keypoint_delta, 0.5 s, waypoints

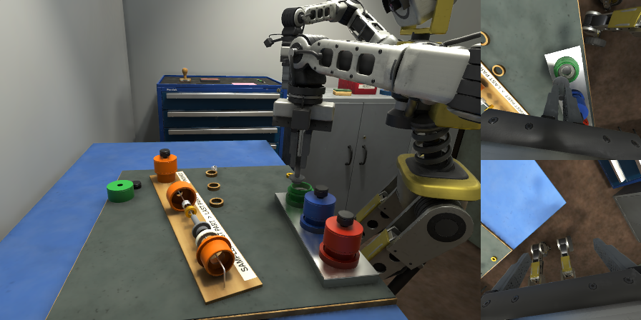R 169 125 1098, 0 100 0, 31 0 95, 110. L 125 221 586, 0 100 0, 95 0 -31, 9. Base. Camera 1170, 1 35 94, 100 -3 0

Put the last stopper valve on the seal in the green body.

R500500500 L513510514493501503510501497 B500500500
